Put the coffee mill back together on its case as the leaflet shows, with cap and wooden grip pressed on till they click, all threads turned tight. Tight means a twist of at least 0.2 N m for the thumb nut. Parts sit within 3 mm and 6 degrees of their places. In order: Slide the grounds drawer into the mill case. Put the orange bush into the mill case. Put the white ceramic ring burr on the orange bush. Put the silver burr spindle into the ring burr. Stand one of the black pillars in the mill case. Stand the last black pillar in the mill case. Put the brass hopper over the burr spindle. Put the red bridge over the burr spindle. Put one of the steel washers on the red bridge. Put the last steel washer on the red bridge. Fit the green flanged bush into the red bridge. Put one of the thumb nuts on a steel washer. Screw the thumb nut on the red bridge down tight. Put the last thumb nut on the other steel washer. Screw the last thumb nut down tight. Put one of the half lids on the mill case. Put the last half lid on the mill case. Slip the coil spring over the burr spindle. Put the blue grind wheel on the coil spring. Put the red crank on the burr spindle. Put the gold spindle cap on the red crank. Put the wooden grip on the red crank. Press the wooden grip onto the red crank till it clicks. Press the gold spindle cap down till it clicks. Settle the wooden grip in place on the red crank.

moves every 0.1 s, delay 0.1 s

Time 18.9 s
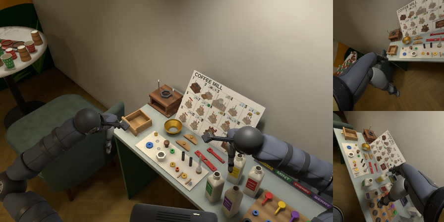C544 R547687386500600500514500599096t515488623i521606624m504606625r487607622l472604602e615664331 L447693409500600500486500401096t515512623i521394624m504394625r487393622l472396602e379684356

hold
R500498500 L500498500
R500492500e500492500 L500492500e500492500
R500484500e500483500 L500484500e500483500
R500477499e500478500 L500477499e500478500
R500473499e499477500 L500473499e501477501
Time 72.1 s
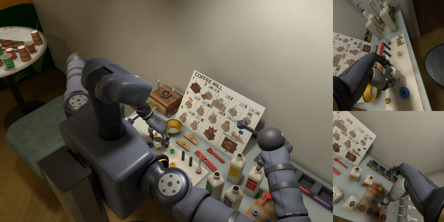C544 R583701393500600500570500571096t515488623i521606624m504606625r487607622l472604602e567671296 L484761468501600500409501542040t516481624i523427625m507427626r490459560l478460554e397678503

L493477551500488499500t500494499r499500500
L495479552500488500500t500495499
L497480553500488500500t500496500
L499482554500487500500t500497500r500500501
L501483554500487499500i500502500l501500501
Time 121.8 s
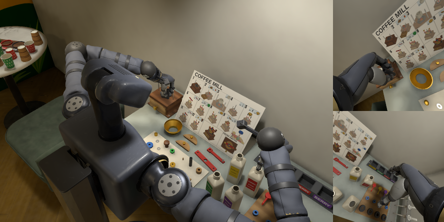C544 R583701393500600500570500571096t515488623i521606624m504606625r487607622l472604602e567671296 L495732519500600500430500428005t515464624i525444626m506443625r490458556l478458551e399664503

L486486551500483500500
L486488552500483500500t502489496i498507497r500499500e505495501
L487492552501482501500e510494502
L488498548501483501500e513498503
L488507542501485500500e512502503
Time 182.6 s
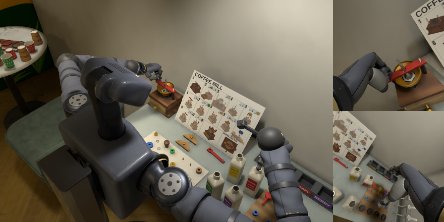C544 R583701393500600500570500571096t515488623i521606624m504606625r487607622l472604602e567670296 L485743559530594516434533433000t521456581i518454624m506456574r490460566l478461560e388676500

L500505500501499500500
L500505500
L500504500
hold
hold
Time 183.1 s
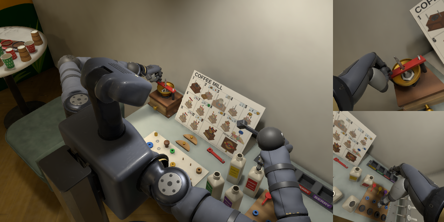C544 R583701393500600500570500571096t515488623i521606624m504606625r487607622l472604602e567670296 L485746560530594517434533432000t521456581i518454624m506456574r490460566l478461560e389678500

Li499498501
hold
L499503500i499497501
hold
hold
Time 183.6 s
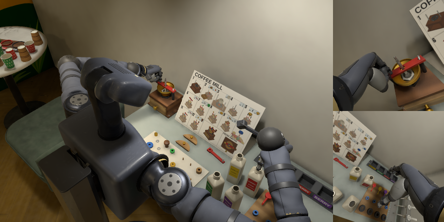C544 R583701393500600500570500571096t515488623i521606624m504606625r487607622l472604602e567670296 L485746559530594518435534432000t521456581i517452624m506456574r490460566l478461560e389679500

hold
L500501501
L500497501
L500490501e500490501
L500483500i500501500
L500481499
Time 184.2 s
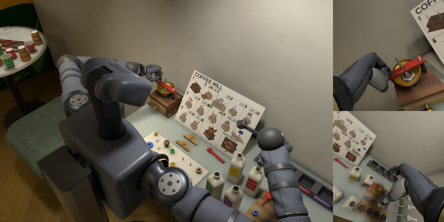C544 R583701393500600500570500571096t515488623i521606624m504606625r487607622l472604602e567670296 L485744560530594517434533432000t521456581i517451625m506456574r490460566l478461560e388677500

L499486499
L500493500
hold
L500500500
hold
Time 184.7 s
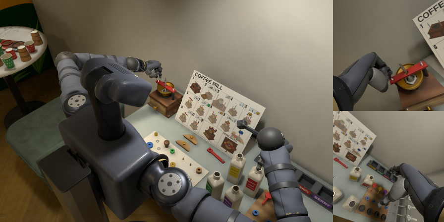C544 R583701393500600500570500571096t515488623i521606624m504606625r487607622l472604602e567670296 L485738560530594517434533432000t521456581i517452625m506456574r490460566l478461560e387674500

hold
Lt499500507i499491502
Lt498508529i498473504
Lt496532542i498455502
Lt495551534i498454498l501500500
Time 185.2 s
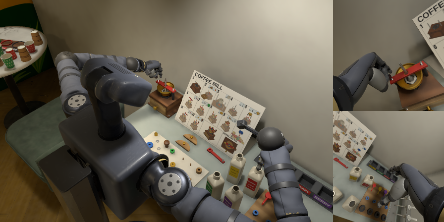C544 R583701393500600500570500571096t515488623i521606624m504606625r487607622l472604602e567670296 L484738559530594517434533432000t520456591i516442627m506456574r490460566l478461560e387674500

Lt496545515i500468495
Lt498528500
Lt499511497
hold
hold
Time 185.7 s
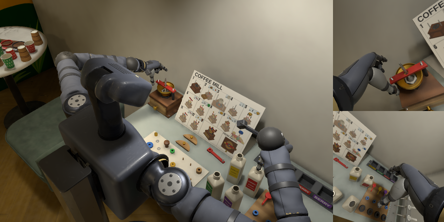C544 R583701393500600500570500571096t515488623i521606624m504606625r487607622l472604602e567670296 L484738559530594517434533432069t515510624i515396624m506456574r490460566l479461560e387674500

Lt500501500
hold
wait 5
L500498500t500498501i500501501
L500493499500501500500t500486501i500509501
L500489496t500484500i500511501
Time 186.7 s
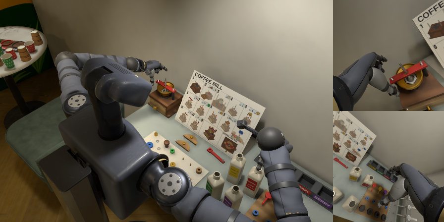C544 R583701393500600500570500571096t515488623i521606624m504606625r487607622l472604602e567670296 L484738559530594517434533432071t515512623i515396624m506456574r490460566l479461560e387674500

L500487488499503501500i500514496
L499489479498506503500t500492494i500513490
L499495469498510504500t501490488i501514483
L499504461498512504500t501489485i501511487
L498510457498513505500t501489488i501510493
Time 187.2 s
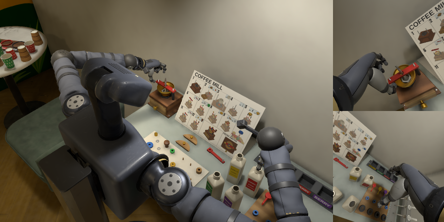C544 R583701393500600500570500571096t515488623i521606624m504606625r487607622l472604602e567670296 L484733551528595513427530438039t515491619i516419615m506456574r490460566l479461560e383671498

L499514456498513505500t501488493i501510498
L499516455498513505500t501492497i501506499
L499519455499513506500t501497499i501505500
L499520456499513506500
L499520456499513506500i500502500
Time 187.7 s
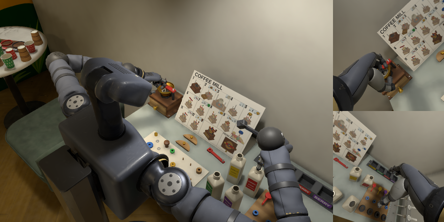C544 R583701393500600500570500571096t515488623i521606624m504606625r487607622l472604602e567670296 L484740527520598505412520457018t517476606i517431608m506456574r490460566l479461560e379672496

L499521457499513505500t500497500
L500522457499513505500
L499523457500513505500t499500500i500501500
L499524458500512505500t500498499i501504499m500500499r500500499l500500499
L499525459500512505500t500498500i500501500m501500500r501500500l501500500
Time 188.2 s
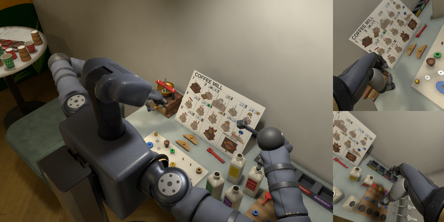C544 R583701393500600500570500571096t515488623i521606624m504606625r487607622l472604602e567670296 L483752504511599500403511479015t517475606i517433608m506456574r490460566l479461560e381674497

L500526461500511505500t500497499i500502499r500500499l500500499
L500527466501510504500t500499500i499498500m500500501r500500501l501500500
L499526472501508503500
L499524481500505502500
L500522490500503501500
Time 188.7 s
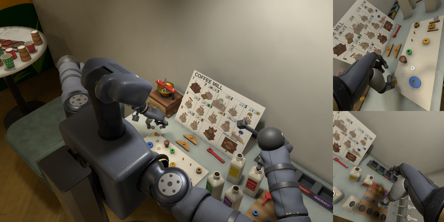C544 R584701393500600500570500571096t515488623i521606624m504606625r487607622l472604602e567670296 L482766484503600500400503498012t517472606i517434607m506457574r490460566l479461559e389679500

L500518496
L500513499
L500506500500500500500
hold
hold
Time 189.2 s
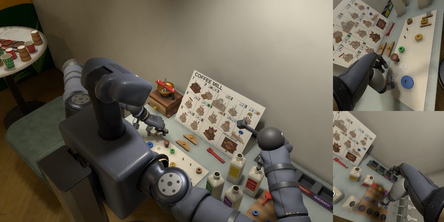C544 R583701393500600500570500571096t515488623i521606624m504606625r487607622l472604602e567670296 L482775481502600500400502501013t517473606i517433607m506457575r490460566l479461559e392684501

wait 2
L500504500
L499509500
L499515500
L499520500e508509501
L500519500e508509501
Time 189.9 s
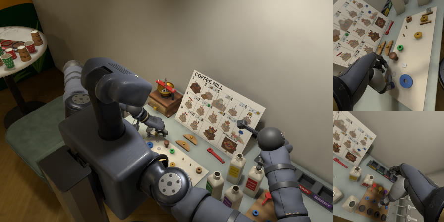C544 R583701393500600500570500571096t515488623i521606624m504606625r487607622l472604602e567670296 L482778482501600500400501501013t517473606i517433607m506457575r490460566l479461559e393686501

L500516500e505509500
L500510500e502508499
L500505499
hold
hold
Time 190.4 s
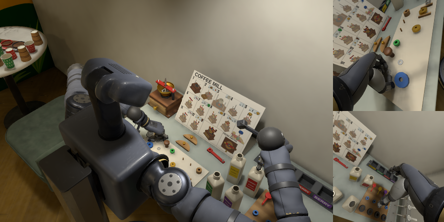C544 R583701393500600500570500571096t515488623i521606624m504606625r487607622l472604602e567670296 L482785482502600500400502501013t517473606i517433607m506457575r490460566l479461559e395690501

hold
Lt500501501i500500501
L500501500
hold
L499502500
hold
L499502500500500501500t501501501
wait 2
Lt500496501i500504501
